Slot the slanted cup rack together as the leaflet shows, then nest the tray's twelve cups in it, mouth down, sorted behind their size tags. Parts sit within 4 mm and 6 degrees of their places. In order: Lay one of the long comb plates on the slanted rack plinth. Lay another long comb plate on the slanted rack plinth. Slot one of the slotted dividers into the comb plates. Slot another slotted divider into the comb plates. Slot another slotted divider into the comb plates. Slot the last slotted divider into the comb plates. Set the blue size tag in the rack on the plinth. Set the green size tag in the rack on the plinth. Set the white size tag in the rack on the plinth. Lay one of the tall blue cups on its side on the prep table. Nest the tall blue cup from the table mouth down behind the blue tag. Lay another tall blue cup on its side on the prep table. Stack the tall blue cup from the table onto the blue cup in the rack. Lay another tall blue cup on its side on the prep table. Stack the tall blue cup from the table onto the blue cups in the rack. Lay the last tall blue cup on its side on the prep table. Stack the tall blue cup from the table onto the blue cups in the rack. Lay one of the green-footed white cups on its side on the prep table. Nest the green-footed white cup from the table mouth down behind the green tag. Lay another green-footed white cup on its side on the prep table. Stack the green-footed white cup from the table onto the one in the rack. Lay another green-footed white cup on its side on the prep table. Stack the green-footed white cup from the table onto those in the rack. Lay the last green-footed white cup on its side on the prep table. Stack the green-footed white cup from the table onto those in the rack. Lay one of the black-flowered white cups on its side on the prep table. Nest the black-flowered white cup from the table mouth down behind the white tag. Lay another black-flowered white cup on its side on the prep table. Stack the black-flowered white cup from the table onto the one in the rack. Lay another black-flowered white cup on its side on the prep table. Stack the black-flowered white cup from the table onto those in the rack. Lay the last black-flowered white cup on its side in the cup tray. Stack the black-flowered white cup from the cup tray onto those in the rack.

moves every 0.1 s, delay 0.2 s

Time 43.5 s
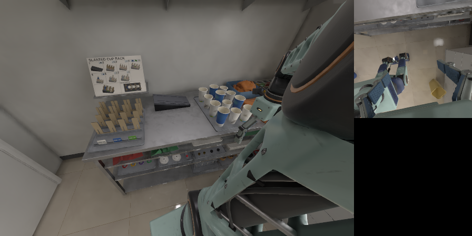C541 R576592330500600500593500536138e527500260 E479541

hold
R500497500
R500490500e500491500
R500482500e500482500
R500479500e500478500
R500481500e500479501
R500486500e500483501
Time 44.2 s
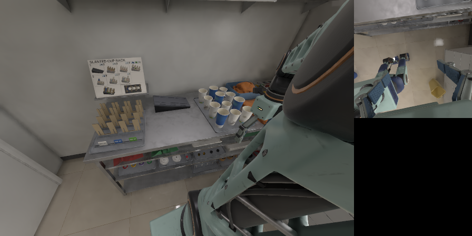C541 R576591330500600500593500536138e527501260 E479541

hold
hold
hold
hold
hold
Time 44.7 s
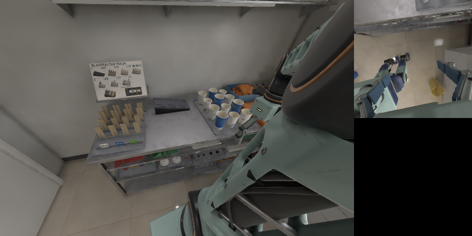C541 R576592330500600500593500536138e527500260 E479541

hold
Re504500497
Re507501495
Re509501494
Re510502493
Re512502492
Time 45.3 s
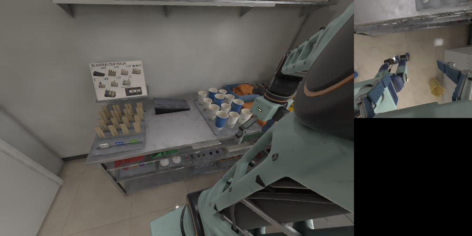C541 R576592330500600500593500537138e529500259 E479541

Re514503491
Re516504490
Re518505489
Re518505490
R500501500
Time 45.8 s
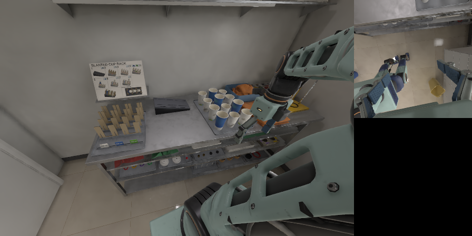C541 R576592330500600500593500536138e536502255 E479541

hold
hold
hold
hold
B503499499
B512496496
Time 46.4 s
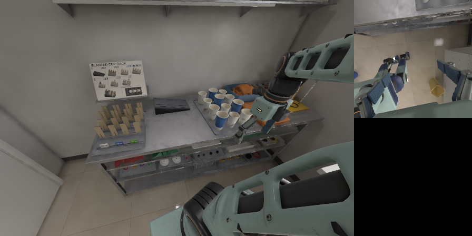C541 R576592330500600500593500536138e540503252 E479541

B524491491
B536486487
B545482484
B553479481
R500500501 B558478480
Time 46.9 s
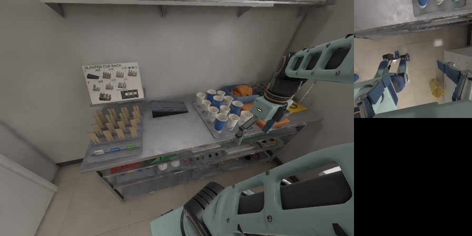C541 R576592330500600501593500536138e540503249 E479541

B559477479
B559477479
B555478480
B551480482
B543484484
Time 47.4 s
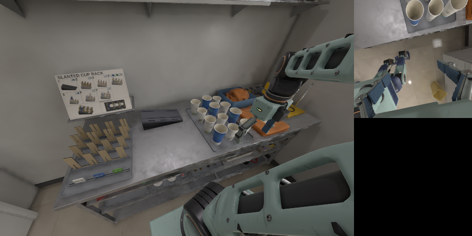C541 R576592330500600500593500536138e540503249 E479541

B533488488
B521492492
B510496496
hold
hold
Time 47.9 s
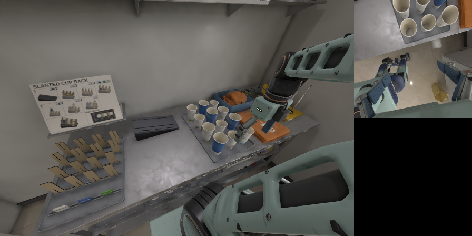C541 R576592330500600500593500536138e540503251 E479541

hold
hold
hold
E505501
E526504
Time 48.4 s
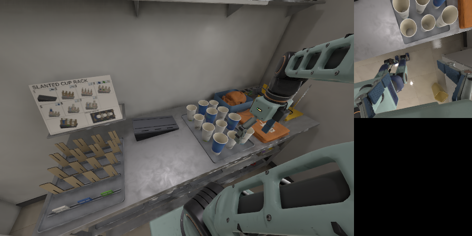C541 R576592330500600500593500536138e540503252 E479541

E558509
E590515
E611518
E613518
E596516
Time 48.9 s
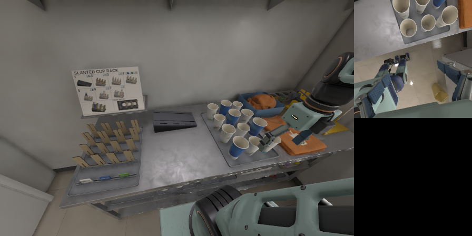C544 R599591308500600500599500512138e545502242 E493543

E564510
hold
hold
hold
hold
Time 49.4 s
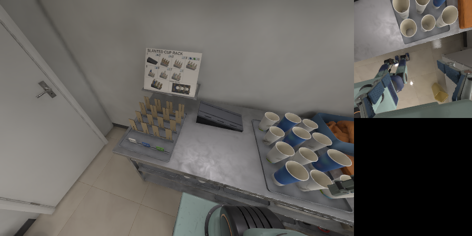C547 R623590263500600500596500472138e546501223 E517547

hold
hold
R500501509500501500460
R501502521500503500460
R501505539500506500460
R500507552500508500460
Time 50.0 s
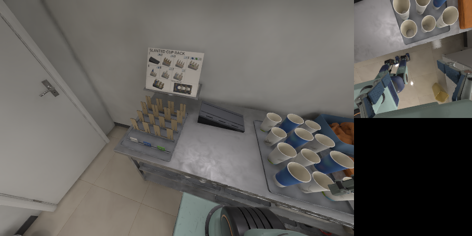C547 R623590265500600500595500470137e547500224 E517547

R496508559500510500460
R491508562500511499460
R482509559500512499460
R474510555501513500460
R465511552501514500460
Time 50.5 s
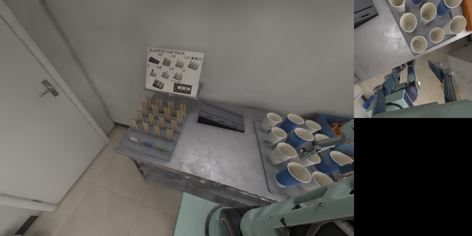C547 R620594293500600499589499454098e547498251 E517547

R459511548501514500460
R455511544501514500460
R452511541501514500460
R450512540501514500467e488501509
R450511538501514500500e485502513
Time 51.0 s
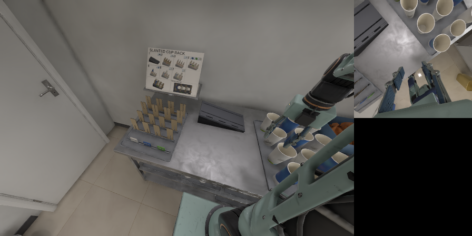C547 R599600320501600499573499432053e543499260 E517547

R449511538501515501500
R449511538501515501500
R448512537501514500500
R447512537501514500500
R448511537501515501500
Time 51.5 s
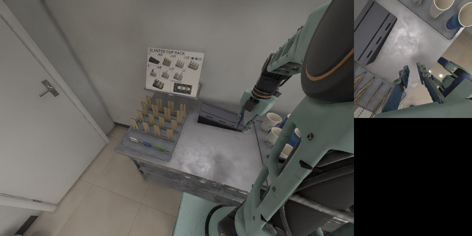C547 R572607340501600499553499415027e535500268 E517547

R450511537501515501500e471514526
R450511537501514501500
R448511538501514500500
R449511538501514500500
R450512537501514501500
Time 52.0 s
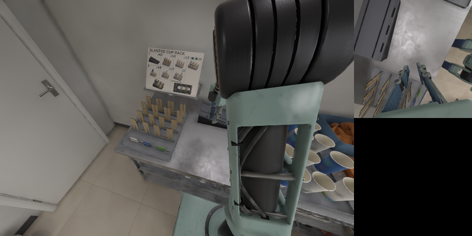C547 R544613360500600499528499404027e520507282 E517547

R449512538501515501500
R449511538501515500500
R449511537501514500500
R449511537501514501500e476535524
R450512538501514501500
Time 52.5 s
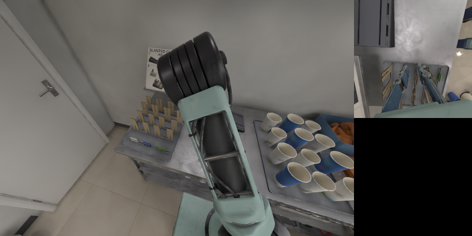C547 R516619380501600499501499400027e505521296 E517547

R450512538501514500500
R453511536502514500500
R458509532502512501500
R469506524501509501500
R483504515501506501500
